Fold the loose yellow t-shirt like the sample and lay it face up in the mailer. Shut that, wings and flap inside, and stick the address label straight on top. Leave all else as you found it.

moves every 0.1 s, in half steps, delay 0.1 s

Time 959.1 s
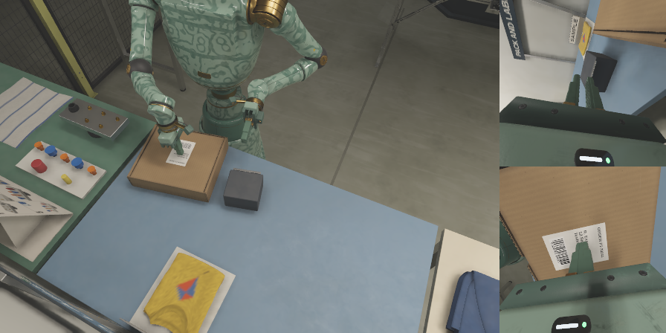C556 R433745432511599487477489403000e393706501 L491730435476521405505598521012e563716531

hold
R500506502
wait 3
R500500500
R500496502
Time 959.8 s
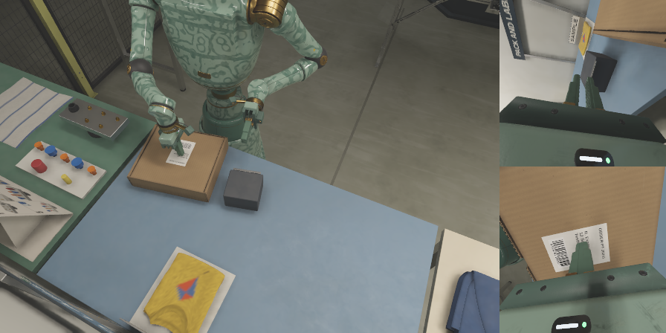C556 R433746432511599487477489403000e393707501 L491731435476521405505598521012e563716531

R500490504
R502486510
R504488520
R506494532
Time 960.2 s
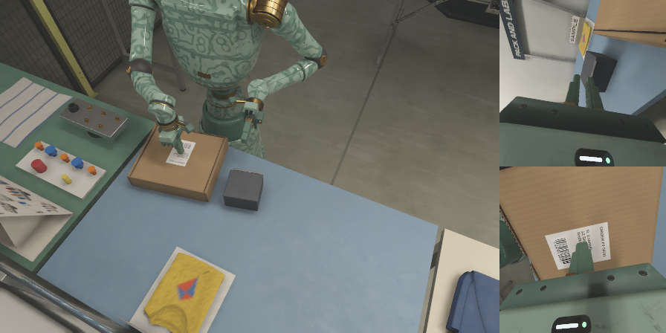C556 R433743434511598486477489403000e392707502 L491730435476521405505598521012e563716531

R508500536
R510504534
R506508526
R502510514
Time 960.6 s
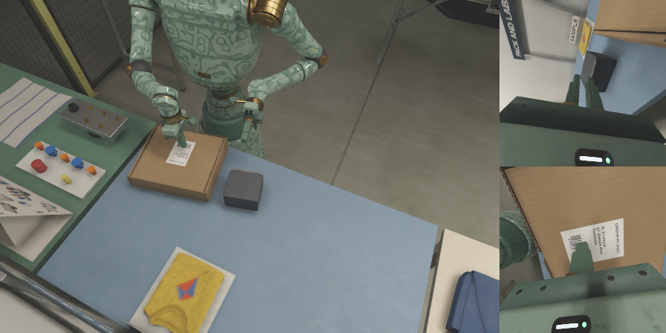C556 R435744441511598486477489403000e391710505 L491730435476521405505598521012e563716531

R502510506
R500508502
R500506500
R500506500
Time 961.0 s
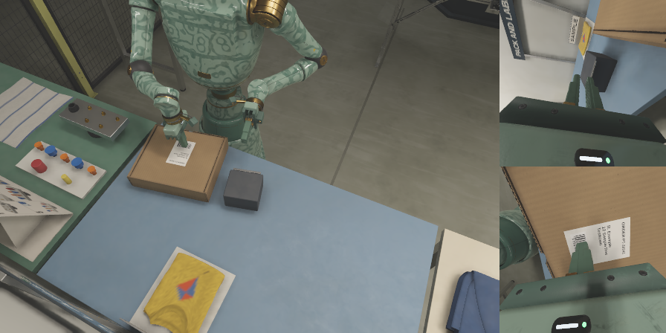C556 R435746442511599487477489403000e390712507 L491730435476521405505598521012e563716531

hold
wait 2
R500504498
R500504494
R500504490
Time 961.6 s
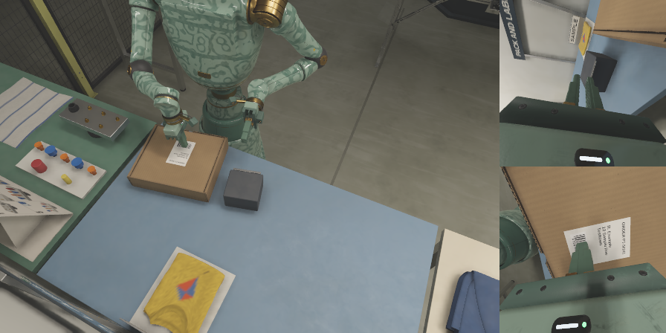C556 R435746442510599487477489403000e390712507 L491730435476521405505598521012e563716531

R498504488
R498504488
R498506486
R498506486
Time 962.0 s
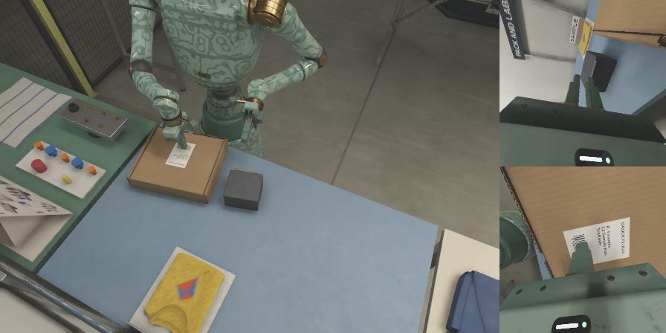C556 R435746439511599487477490403000e391710505 L491730435476521405505598521012e563716531

R498506486
R496506486
R496506486
R498506488
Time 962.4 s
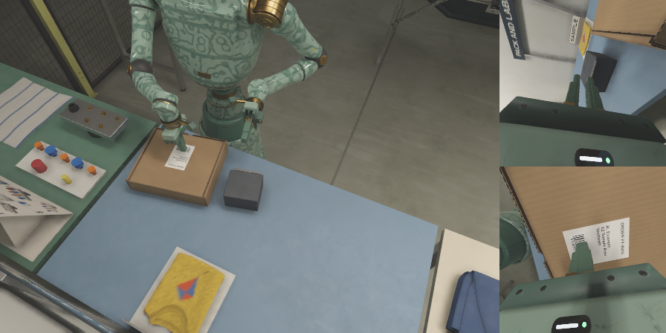C556 R434746436511599487477490403000e392709503 L491730435476521405505598521012e563716531

R498506492
hold
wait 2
R498498498
R498490500
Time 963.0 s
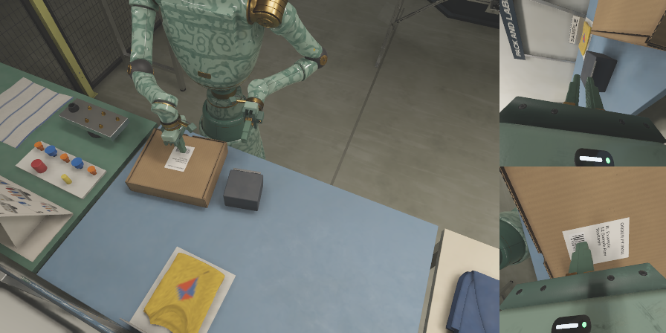C556 R434746435511599487477490403000e392708503 L491730435476521405505598521012e563716531

R498478502
R496466504
R496456506
R496452506
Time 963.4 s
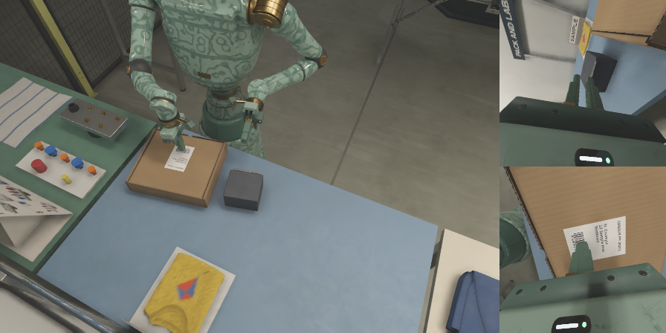C556 R433741436511599486477489403000e391707502 L491730435476521405505598521012e563716531

R498470504
hold
hold
hold
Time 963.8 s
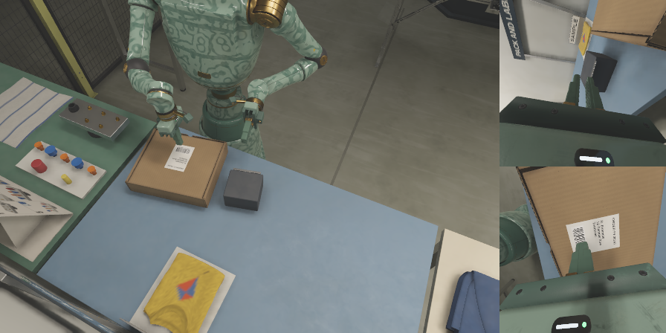C556 R433735436511599487477489403000e390706501 L491730435476521405505598521012e563716531

R496492506500500500540e500504504 L504500500500500500540
R492484514500500500540 L510498500500500500540
R486476522500500500540 L518498500500500500540
R480470528498500500540 L524500502500500500528
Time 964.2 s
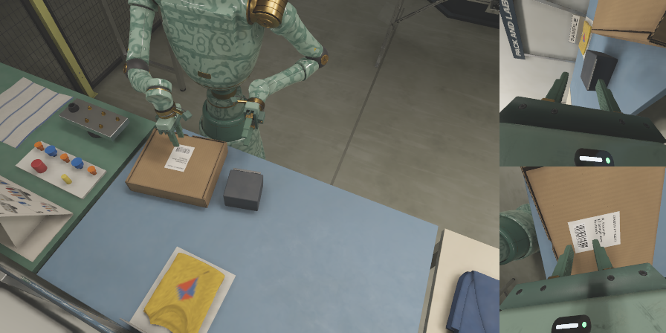C556 R432733438511598487477489403045e390706502 L493730435476521405505598521052e564715531

R476466532498500500534 L530500500
R472466538e436476502 L532498500
R468466544e426470502 L534498498
R466470546e426466506 L534500500498500500500
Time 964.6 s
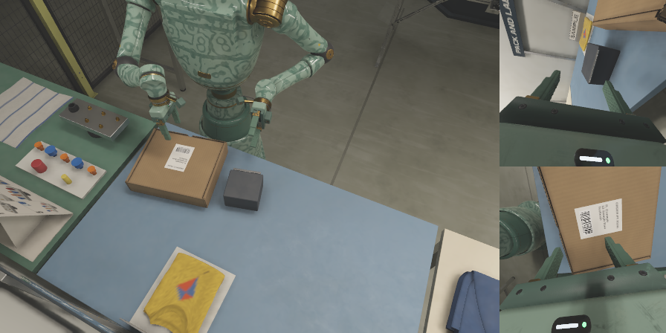C556 R427726446511598485477487403079e380704503 L499730435475521405505598521080e568711532

R466474548500500500500e428464510 L536500500
R466474550 L536498500
R466476552 L534500500
R464478552 L534500500
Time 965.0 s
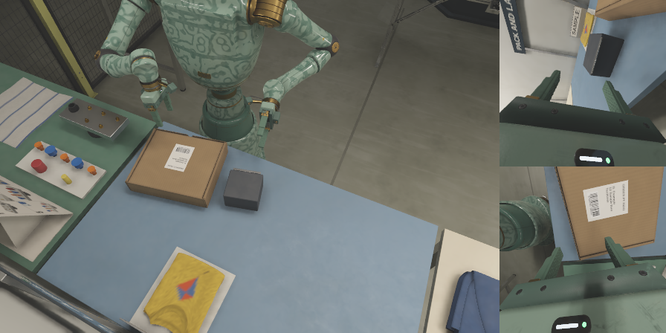C556 R418719458511598484477487404079e361697507 L508730435475521405505598520080e574704535

R464482552 L534498500
R464482552500500500500 L534498500
R466486550e458490536 L532500500e514478506
R468490544e466494534 L528500500e512480506
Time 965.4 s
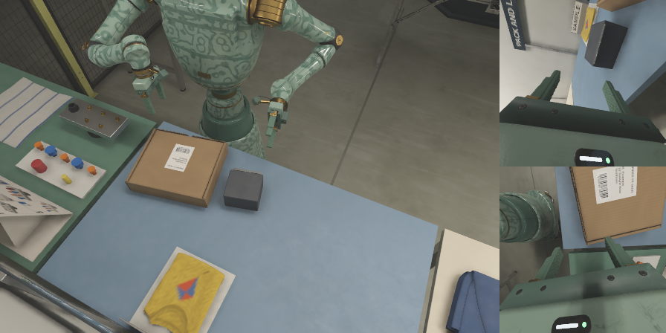C556 R411716469511598483477486404079e351693514 L515730435475521405505598520080e577699537

R476494534 L520500498
R484496524 L514500498
R492498514
hold
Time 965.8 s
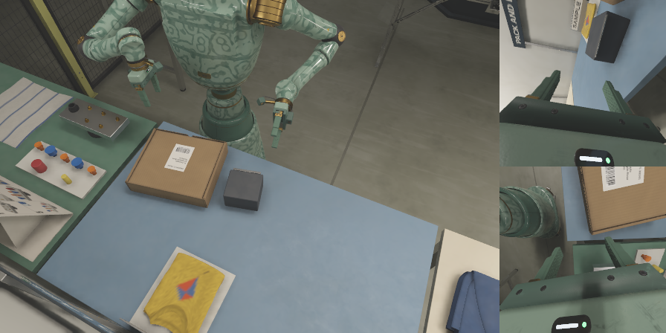C556 R407715474511598484477486404079e346692518 L518730434475521405505598520080e578697538

hold
hold
hold
hold
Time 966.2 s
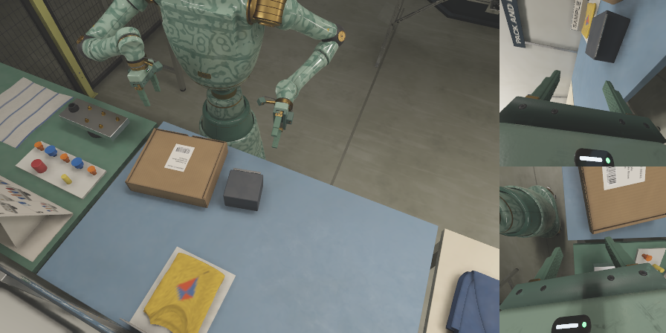C556 R407715474511598484477487404079e346692518 L518730434475521405505598520080e578697538

hold
hold
hold
hold
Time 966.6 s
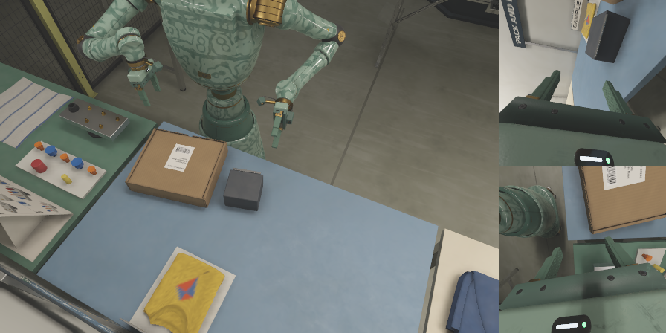C556 R407715474511598484477487404079e346692518 L518730434475521405505598520080e578697538

done
